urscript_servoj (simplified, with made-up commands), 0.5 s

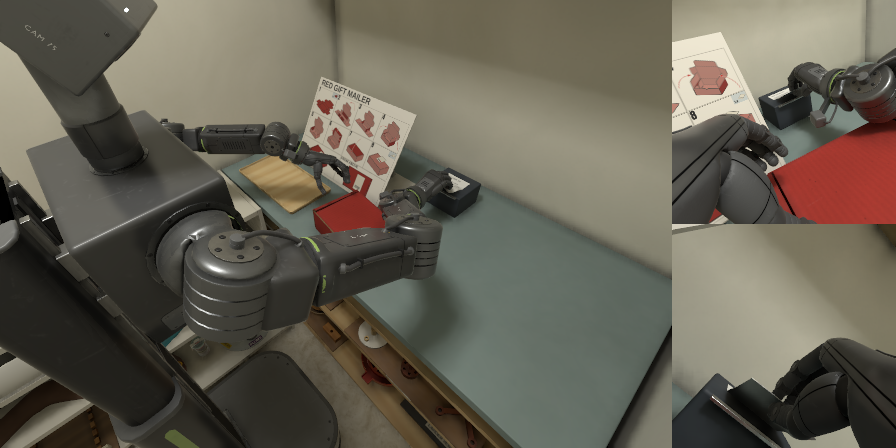R joints 67 12 -107 57 -28 -58 125, 733 -69 883, 78 -4 -62, 62 -3 79, 0, tips 13 37 103, 18 47 104, 3 47 104, -10 45 102, -23 46 91. L joints 39 55 -55 115 58 -38 43, 498 113 915, -2 -52 -85, -95 29 -15, 61, tips 12 -2 104, 17 -77 105, 3 -76 106, -11 -77 102, -23 -78 91. Torso joints 731. Base. Camera 25 -458 1488, 45 56 -70, 74 -67 -6
right: servoj([1.1760, 0.2157, -1.8626, 1.0008, -0.4842, -1.0140, 2.1750])
right: rq_move(255)
right: set_thumb([0.013, 0.037, 0.103])
right: set_index([0.018, 0.047, 0.104])
right: set_middle([0.003, 0.047, 0.104])
right: set_ring([-0.010, 0.045, 0.102])
right: set_little([-0.023, 0.046, 0.091])
left: servoj([0.6752, 0.9676, -0.9585, 2.0033, 1.0055, -0.6659, 0.7578])
left: rq_move(61)
left: set_thumb([0.012, -0.002, 0.104])
left: set_index([0.017, -0.077, 0.105])
left: set_middle([0.003, -0.076, 0.106])
left: set_ring([-0.011, -0.077, 0.102])
left: set_little([-0.023, -0.078, 0.091])
set_torso([0.731])
set_base([0.000, 0.000, 0.0000])

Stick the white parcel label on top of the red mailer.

right: servoj([1.2355, 0.2603, -1.8542, 1.1107, -0.6472, -1.1760, 2.2048])
right: set_thumb([0.014, 0.041, 0.101])
right: set_index([0.017, 0.042, 0.103])
right: set_middle([0.003, 0.045, 0.104])
right: set_ring([-0.010, 0.044, 0.102])
left: servoj([0.6740, 0.9679, -0.9586, 2.0037, 1.0043, -0.6650, 0.7581])
left: set_thumb([0.013, -0.002, 0.105])
left: set_little([-0.023, -0.078, 0.090])
set_base([0.000, 0.000, 0.0001])
